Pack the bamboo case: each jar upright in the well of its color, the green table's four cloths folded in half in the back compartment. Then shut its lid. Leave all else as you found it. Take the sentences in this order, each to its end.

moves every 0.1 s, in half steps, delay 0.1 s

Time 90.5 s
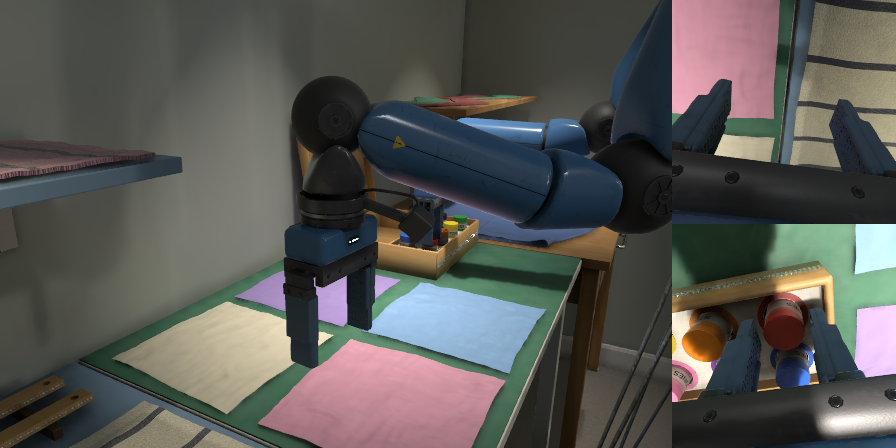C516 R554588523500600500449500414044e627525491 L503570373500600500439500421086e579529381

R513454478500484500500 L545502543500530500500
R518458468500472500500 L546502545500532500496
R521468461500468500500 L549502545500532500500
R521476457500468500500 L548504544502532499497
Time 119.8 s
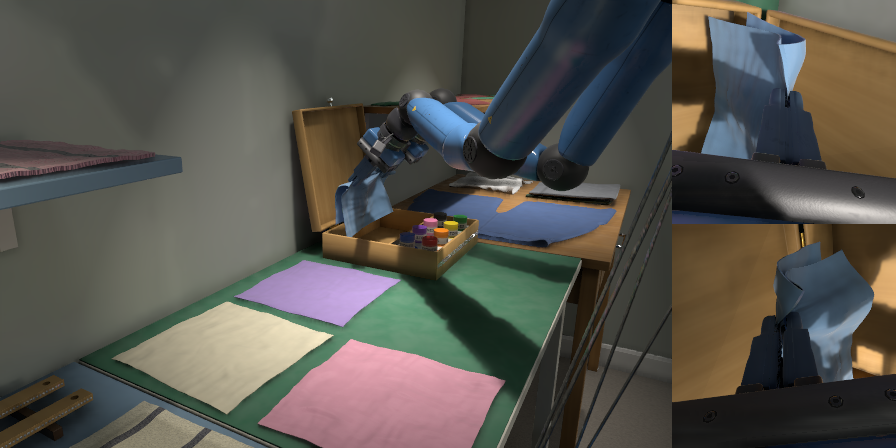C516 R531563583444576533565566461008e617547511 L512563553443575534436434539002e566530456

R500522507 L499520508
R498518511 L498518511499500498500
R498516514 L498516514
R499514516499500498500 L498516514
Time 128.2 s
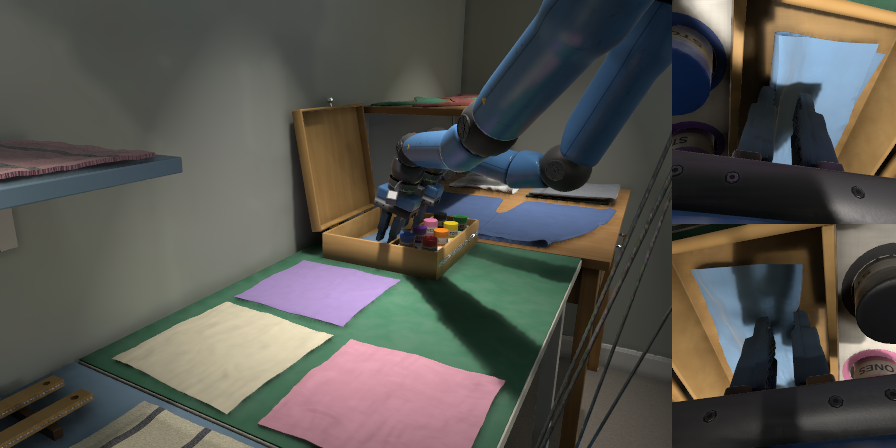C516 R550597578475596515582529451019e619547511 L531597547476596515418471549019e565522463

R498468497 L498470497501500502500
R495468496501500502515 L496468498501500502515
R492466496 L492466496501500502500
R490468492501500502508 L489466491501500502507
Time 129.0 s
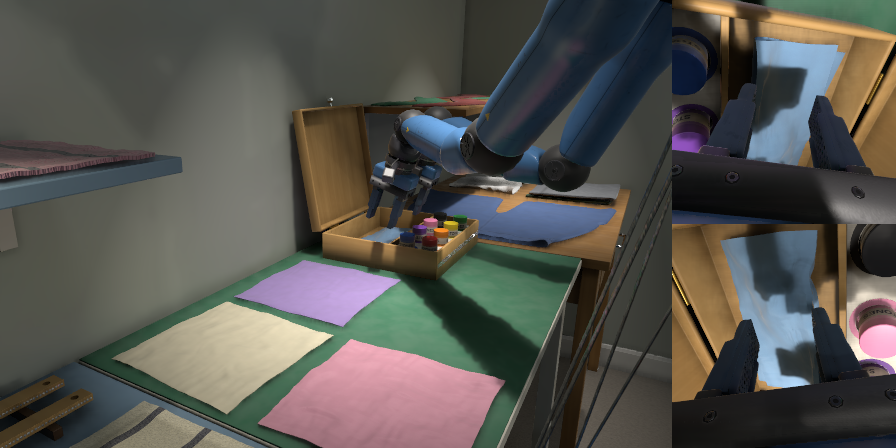C516 R546584574473595516582531452048e617547510 L527584543473595516419469549048e565529456

R484490477 L483490480
R491494487 L489494488
R497498495
R500498500498500501503 L500500497501500502503
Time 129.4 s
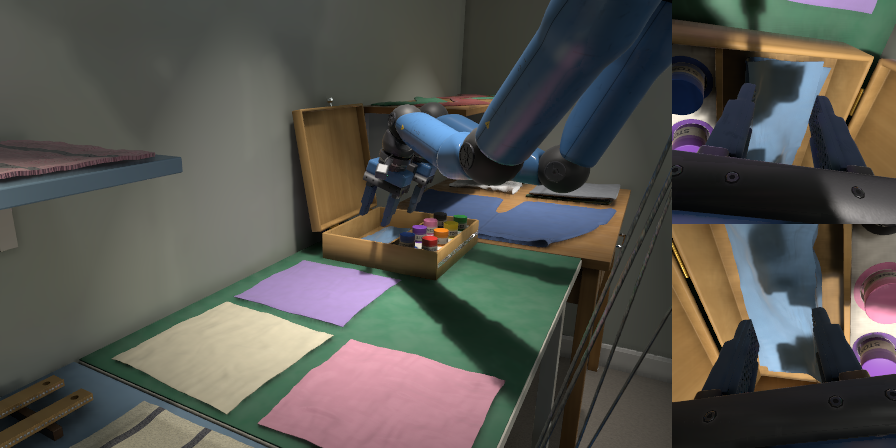C516 R542582569473595517581532452048e616547508 L523581539473595517419468549048e564532453

R500498500
hold
hold
hold
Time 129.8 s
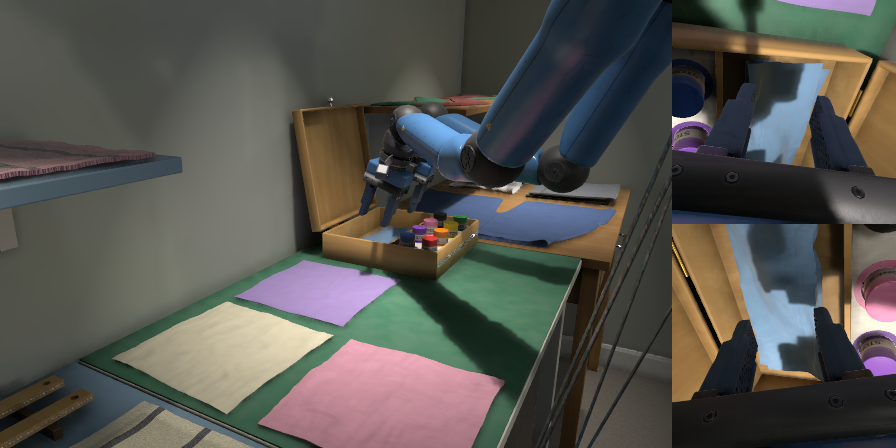C516 R542581569472595516581532452051e616547508 L523581538472595517419467549051e564532452

hold
R495500493 L495500493499500498500
R489500484500502497500 L490500485498500497500
R479500470499502496500 L479500470498500497500
R469500458497500495500 L467500457497498495500
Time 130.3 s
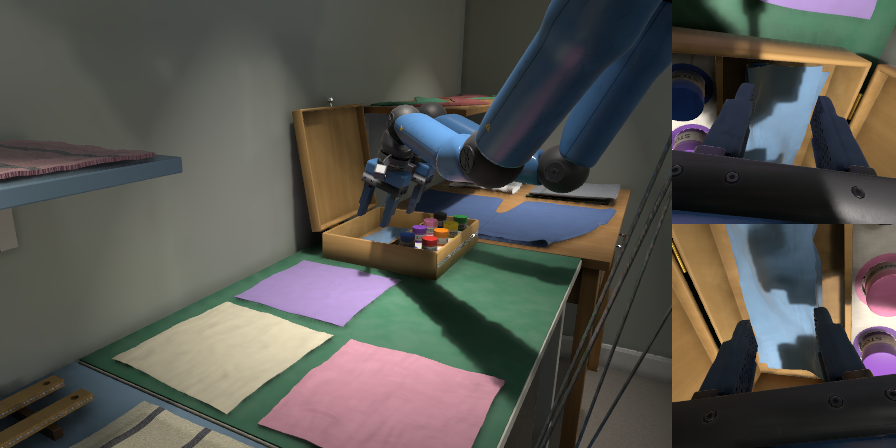C516 R541582567473595516581532451051e615547508 L522582537473595516419469549051e563533452

R461500447495500493500 L459502445495500493500
R458502439494500492500 L456502440496500491500
R455502436494500492500 L455502436496500491500
R455502436495500493500 L455502436495500493500
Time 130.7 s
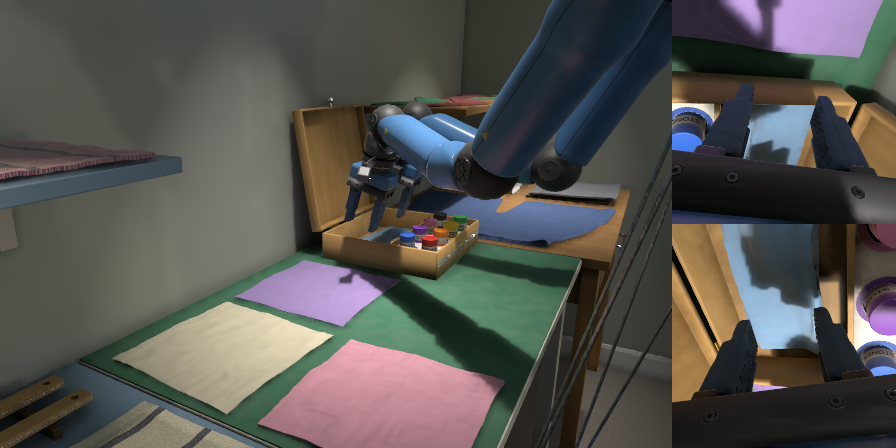C516 R533582556478597514583526450051e610546506 L514582526478597513417474550051e559536446

R454500437495500493500 L455502436495500493500
R455502436494500492500 L454500437494500492500
R454500437494500492500 L454502437494500492500
R454502437494500492500 L454502437494500492500
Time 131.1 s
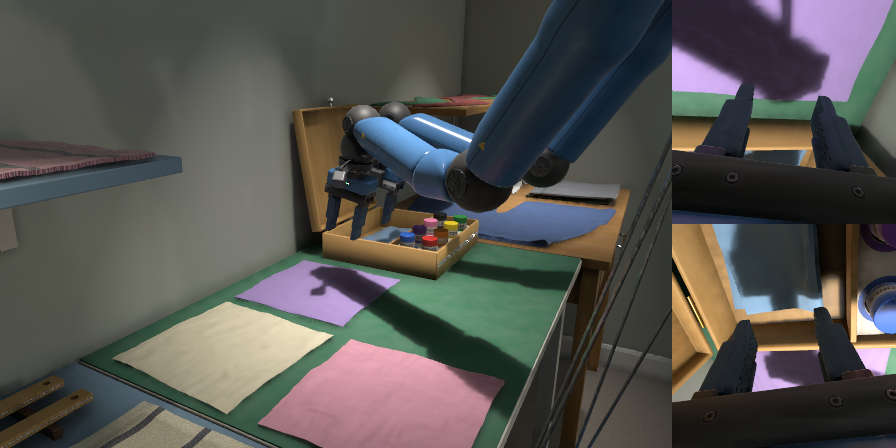C516 R523582542484598510584519449051e603543503 L504582512484598510416481551051e555539439

R455502436495500493500 L455502436494500492500
R457504438495500493500 L457504438495500493500
R460508443494500492500 L459508441494500492500
R462514446494500492500 L462514446494500492500
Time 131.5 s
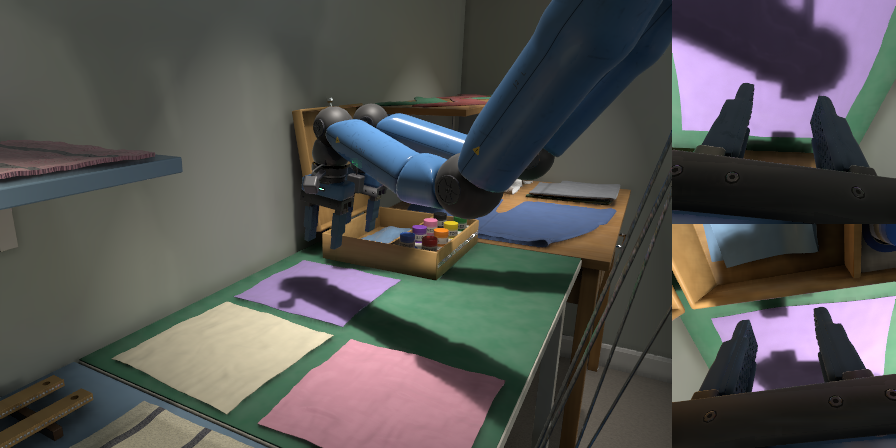C516 R512583528490599507585512448051e594538500 L494583497490599507415488551051e550540433

R467520452494500492500 L468522454494500492500
R473526461494500492500 L473528461494500492500
R479532470495500493500 L478530469495500493500
R485534479497500495500 L485534479497500495500
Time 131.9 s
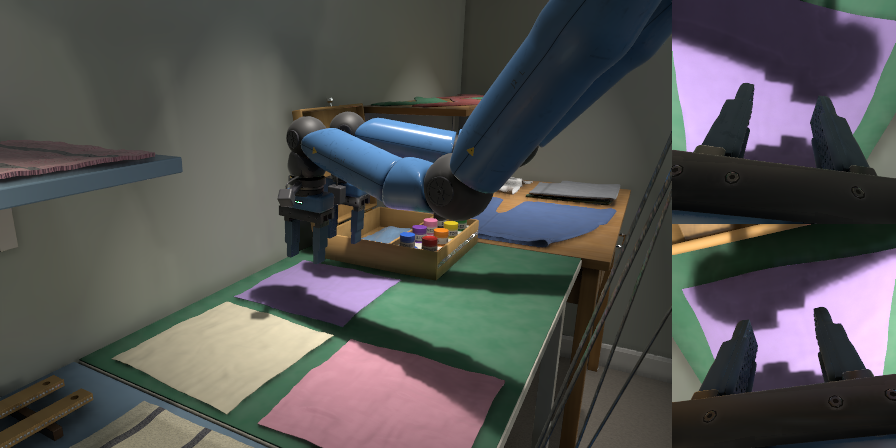C516 R505588518497600502585504448051e585532498 L486588487497600502415496552051e545539430

R492532489498500497500 L495532489498500497500
R498528497 L499528496
R500520500 L499520498497500500500
R502512499499500498500 L500512500
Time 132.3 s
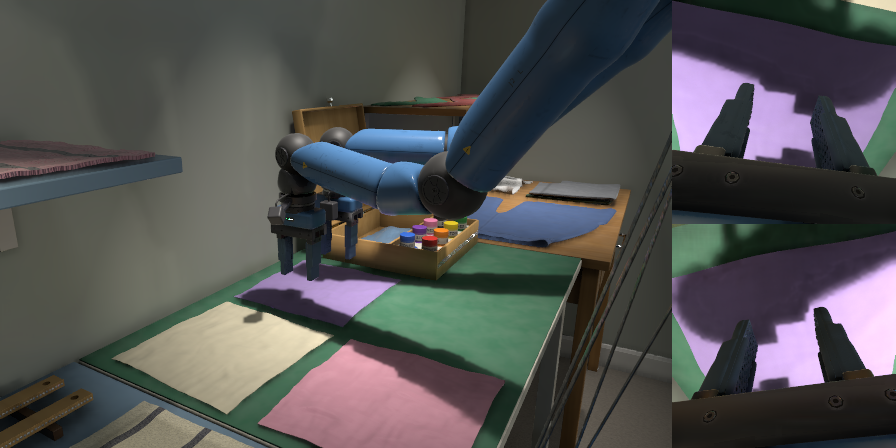C516 R503595515500600501585501448051e581528497 L484595484500600501415500552051e544539430

L501504502500500500500
hold
hold
hold
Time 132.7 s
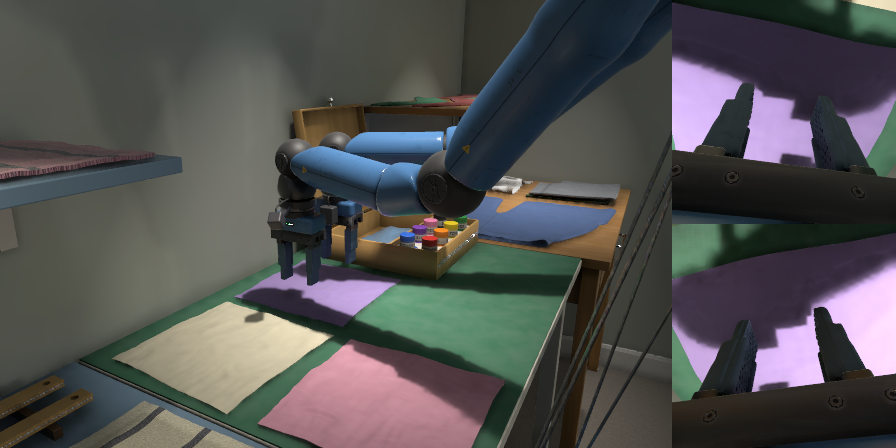C516 R503597514501600500585500448051e580527498 L484597484500600500415500552051e543538430

hold
R501504502 L499504498500500500497
R502510503500500500497 L497510495
R505518507 L497518492
R506524508500500503500 L496524491
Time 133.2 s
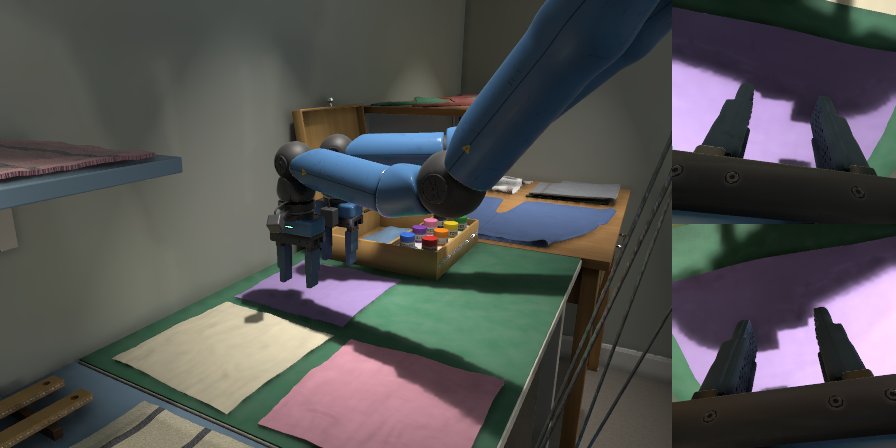C516 R503598515501600500585500448051e580527498 L484598483500600500415500552051e543539430

R506526508 L496526491
R506524505 L498524494
R504520502 L498522497
R500518500 L499518498
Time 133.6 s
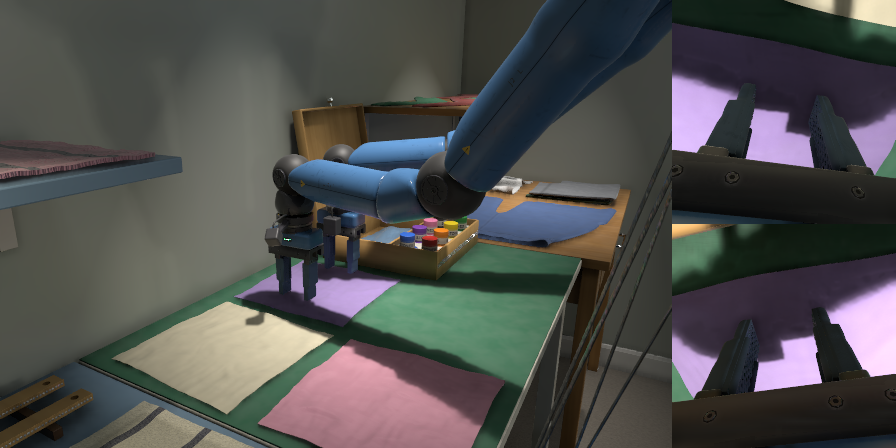C516 R504604517499600500585500448048e581528499 L483604482500600500415501552048e543539429

R500514500 L500512500501500502497
R500508500 L500508500
L500504500500500500500
R500500500 L500500500500500500497
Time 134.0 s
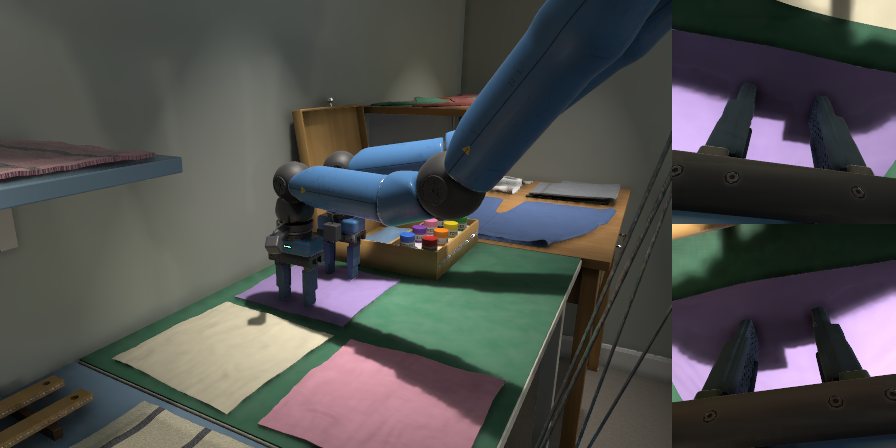C516 R504607517500600500585500448048e580527499 L483607481500600500415500552048e543539429

hold
L502500499
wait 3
R500500500 L500500500
R500504500 L500504500
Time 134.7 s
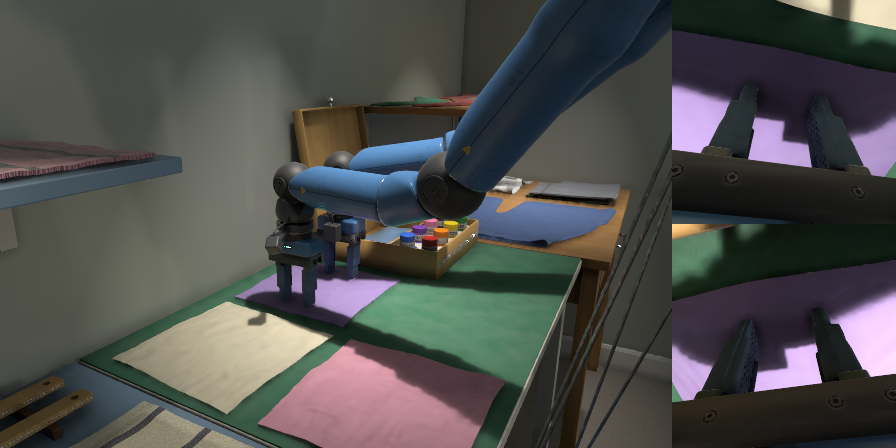C516 R504607517500600500585500448048e580527499 L483607481500600500415500552045e543539429

R500506500 L500504500
R502506499500500500497 L500504500
R502508499500500500496 L500506500
R500508500500500500508 L500506500
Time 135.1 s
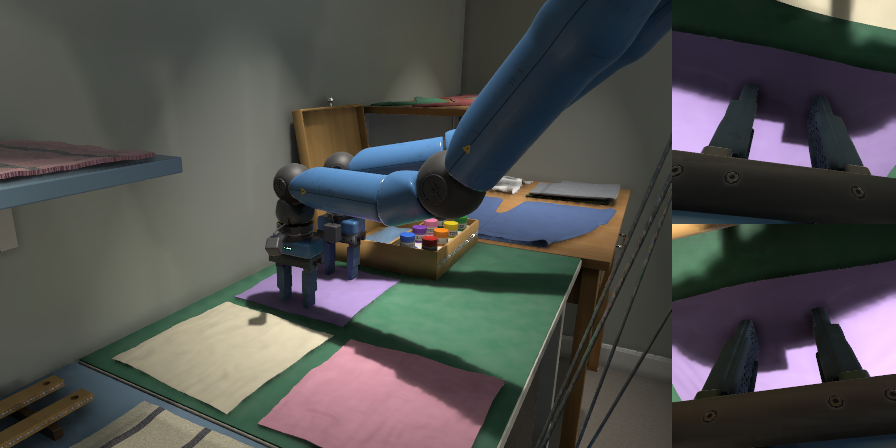C516 R504607517499600500585501448048e579526499 L483607481500600500415500552045e543539429

hold
R500508500
hold
hold
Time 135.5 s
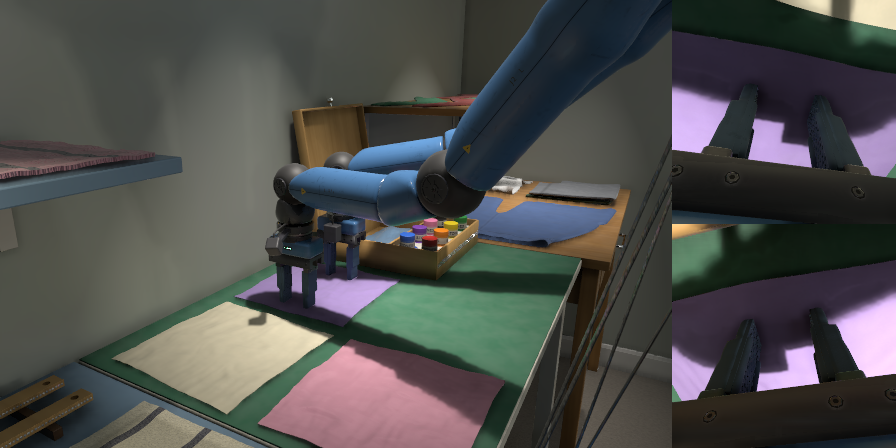C516 R504607517500600500585500448045e579526499 L483607481500600500415500552045e543538429

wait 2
R500508500500500500495 L500508500500500500496
hold
L500506500
hold
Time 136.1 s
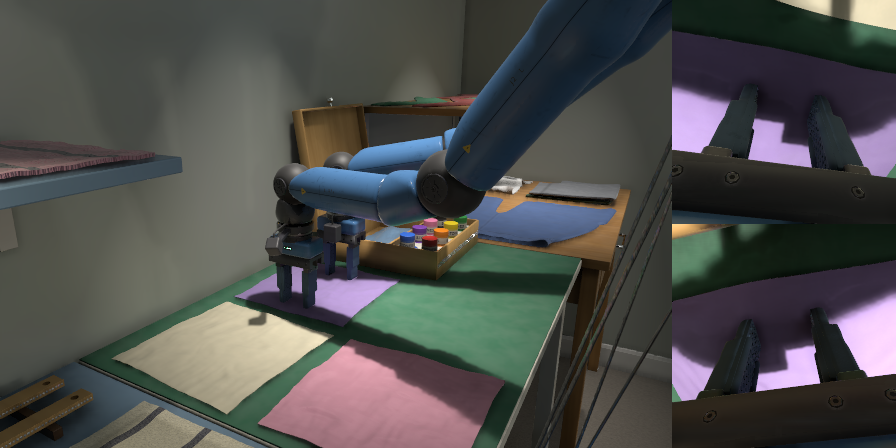C516 R504607517500600500585500448046e579526499 L483607481500600500415500552043e543538430

R500510500 L500506500500500500497
hold
R500508500500500500494 L498506501500500500496
L498508501
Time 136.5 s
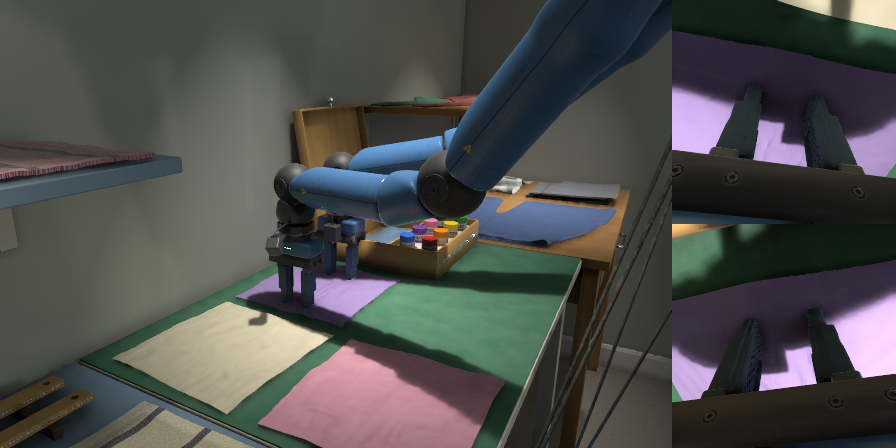C516 R504607517500600500585500448036e579526499 L483607481500600500415500552035e543539429

R500508500500500500497
L498506501
R500510500500500500496 L498506501500500500494
hold
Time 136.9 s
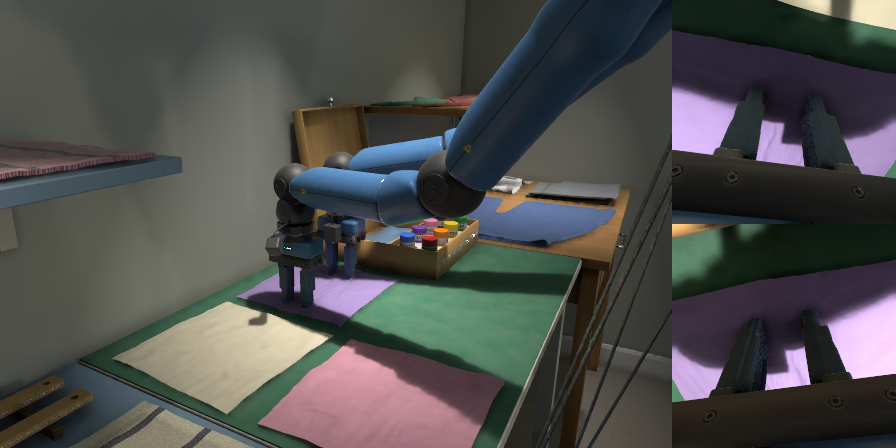C516 R504607517500600500585500448030e579526499 L483607481500600500415500552030e543538429

L500506500500500500497
R500508500
R500508500500500500493 L498508501500500500496
hold
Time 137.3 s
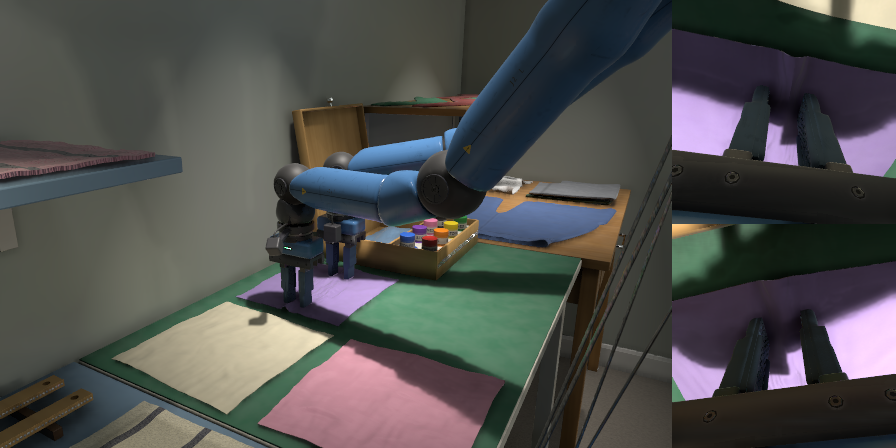C516 R504607517500600500585500448024e579526499 L483607481500600500415500552024e543539429

hold
R500510500
R500510500500500500494 L498506501500500500494
hold
L498506501500500500497
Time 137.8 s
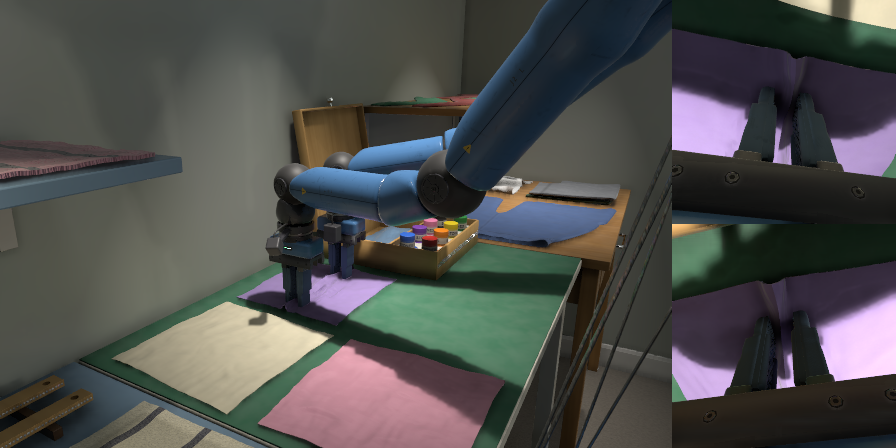C516 R504607516500600500585500448018e579526499 L483607481500600500415500552018e543538430

hold
R500508500500500500494 L500508500500500500496
hold
R500508500500500500497
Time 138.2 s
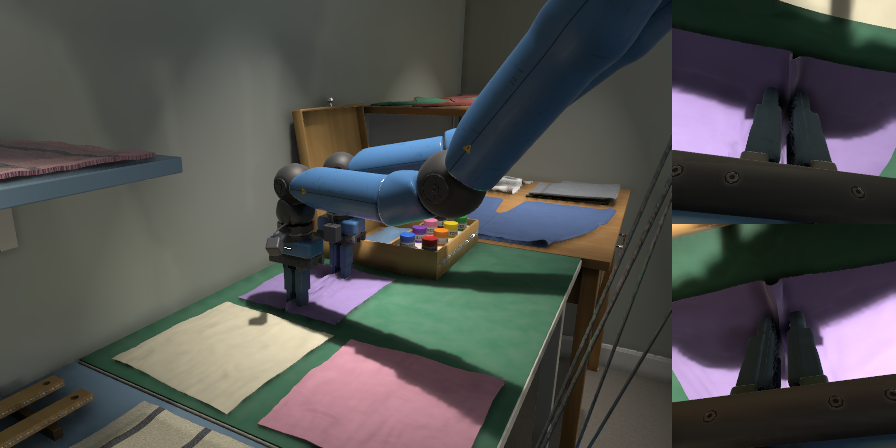C516 R504607516500600500585500448013e579526499 L483607481500600500415500552012e543539429

hold
R501510502500500500497 L500506500499500498496
hold
R501510502500500500504 L497508500500500500497
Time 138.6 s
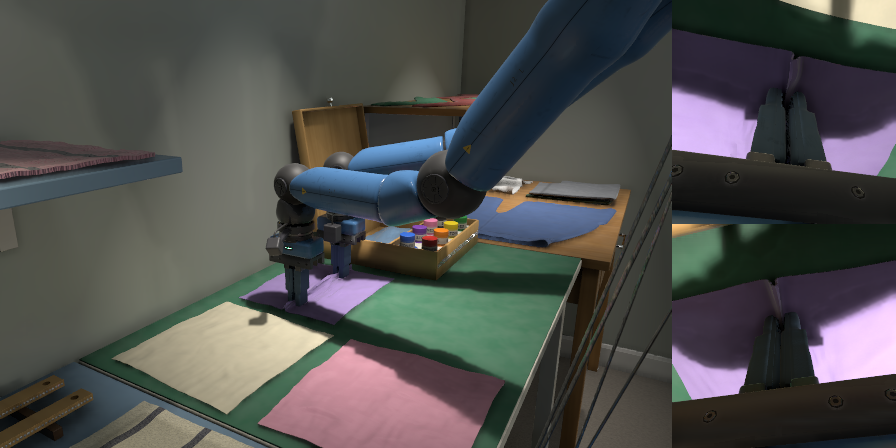C516 R504607516499600500585501448004e579526499 L483607481500600500415500552007e543538430

hold
R501508502500500500495
hold
R501510502
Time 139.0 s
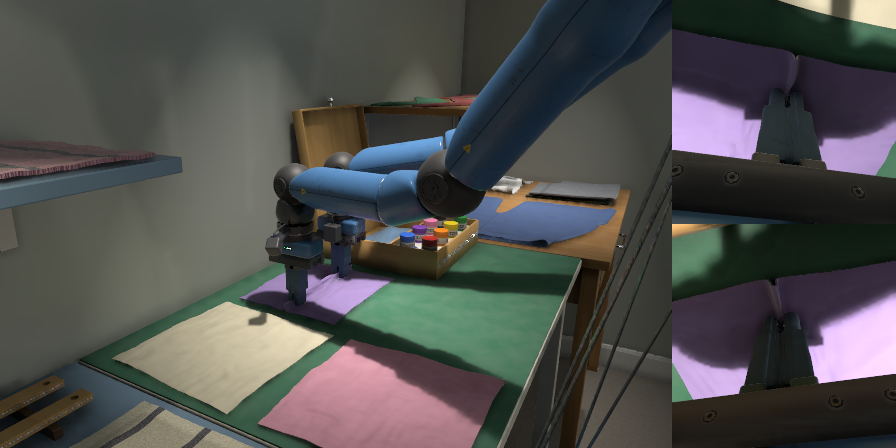C516 R504607516499600500585501448004e579526499 L483607482500600500415500552002e543538430

hold
hold
hold
hold
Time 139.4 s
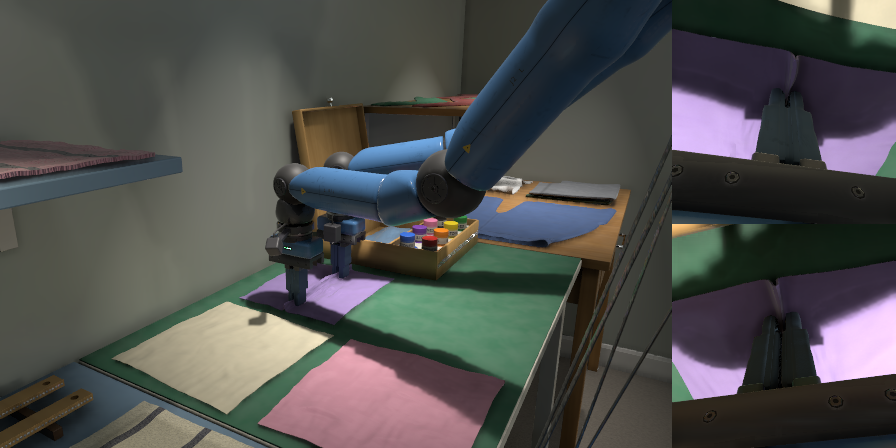C516 R504607517499600500585501448002e579526499 L483607482500600500415500552002e543538430

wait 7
R502508499
hold
R503510500
hold
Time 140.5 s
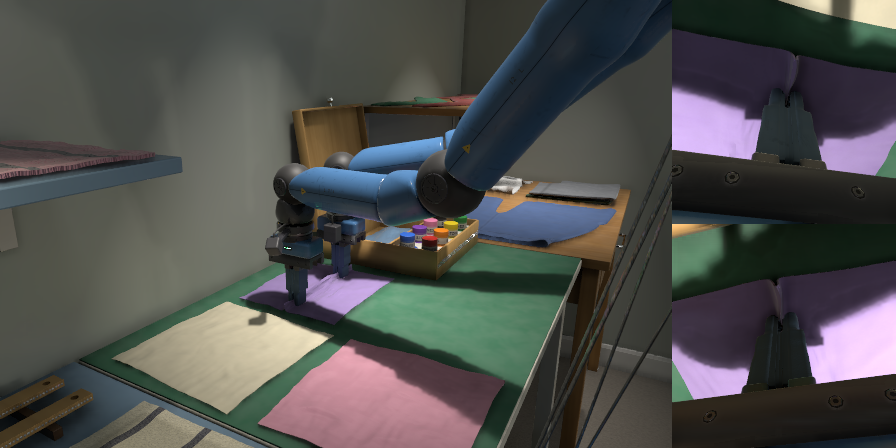C516 R504607517499600500585501448002e579526499 L483607482500600500415500552002e543538430

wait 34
R502506499 L500504500500500500500
R503502500 L499500498
R501492502 L499490498501500502500
R502480499501500502500 L502478499502500503500
R502470499502500503500 L502470499502500503500
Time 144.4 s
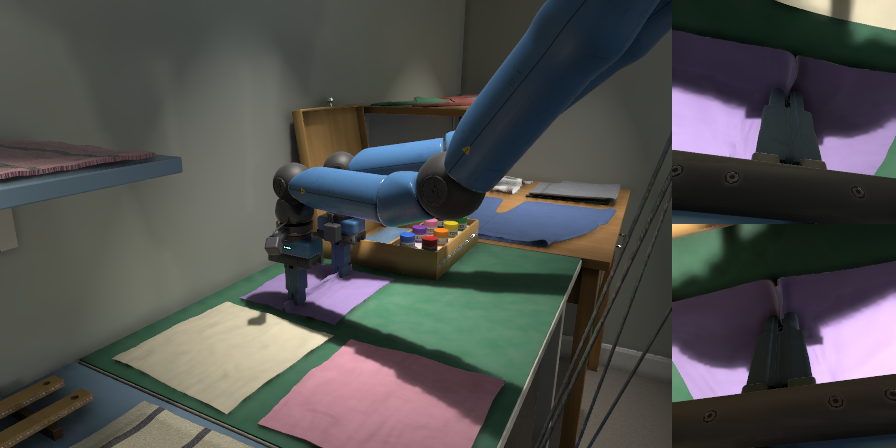C516 R504607517499600500585501448002e580527499 L483607481500600501415499552002e543539429

R504466499502500503500 L500466500502500503500
R500464500502500503500 L500464500501500504500
R500466500502500503500 L500466500501500504500
R500466500502500503500 L500466500502500503500
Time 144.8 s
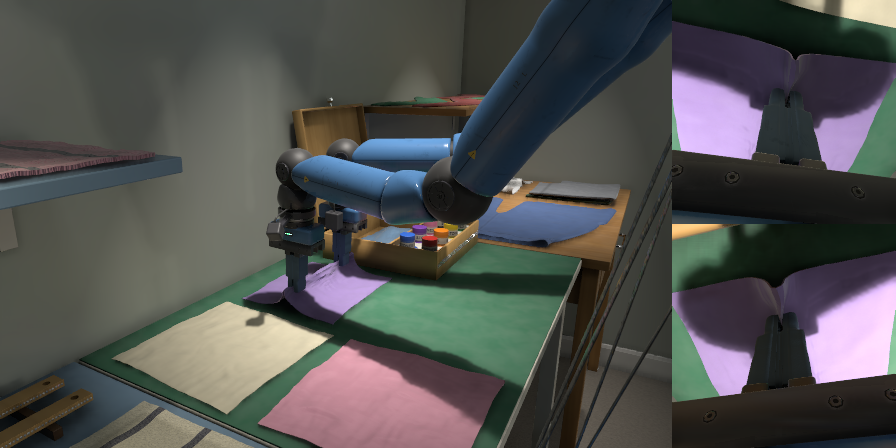C516 R504599516497600502585504448002e584531498 L483599481497600502415496552002e545541428

R500466500502500503500 L500466500502500503500
R500466500502500503500 L500464500502500503500
R500466500503500505500 L500464500503500505500
R501464502505500507500 L500464500505500507500
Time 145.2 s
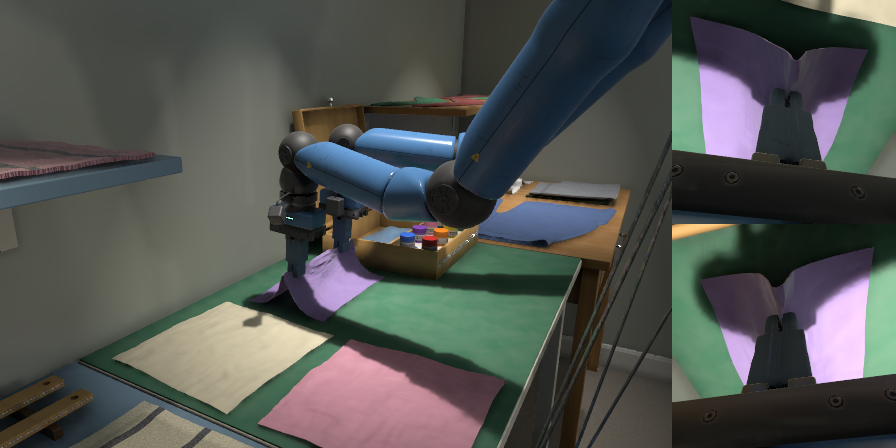C516 R504592516494600503585507448002e586533497 L483592481494600504415493552002e546541427

R501462502506500508500 L500462500505500511500
R501460502509500513500 L501460502508500514500
R501458502513500518500 L501458502510500518500
R502458503512500521500 L502458503512500521500
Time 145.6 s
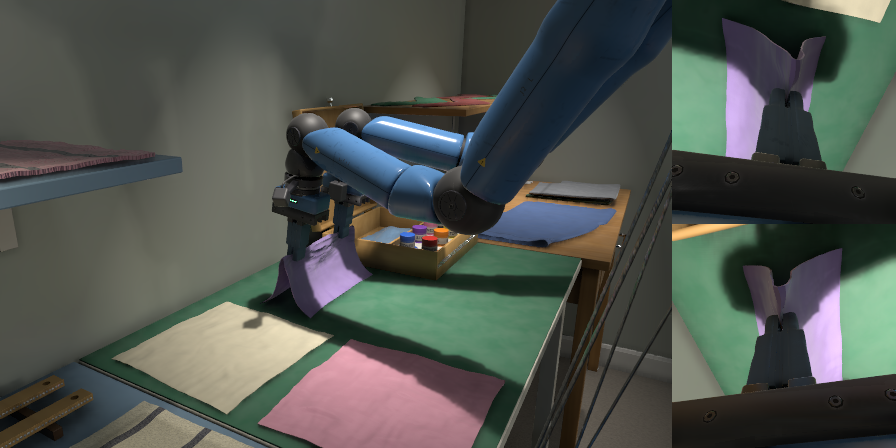C516 R504583517487599508584516449002e590536495 L483583482486599508416484551002e549543425

R502458503512500521500 L502458503514500520500
R503460508514500520500 L502462506514500520500
R501464512515500521500 L501464512513500522500
R500466517513500522500 L501466516513500522500
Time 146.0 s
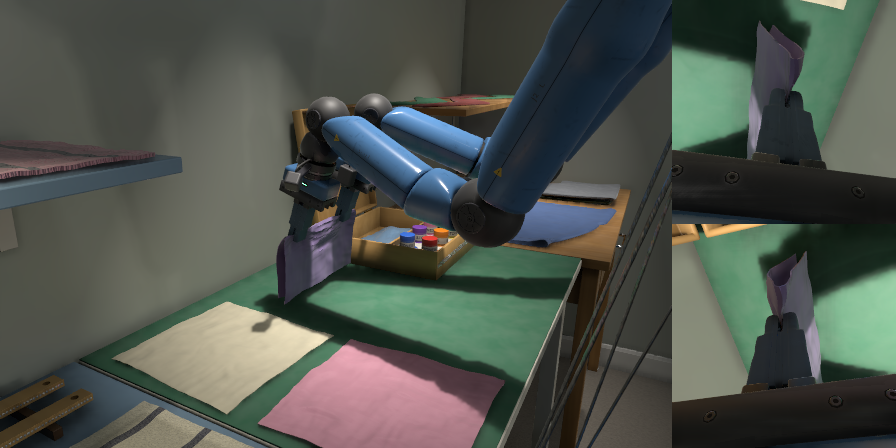C516 R505574518471594518580534451002e597541493 L483574483471594518420466549002e555547421

R501468519513500522500 L503466518512500521500
R502468520513500522500 L504466519512500521500
R502468520512500521500 L502468520513500522500
R504470524513500518500 L503472522512500521500
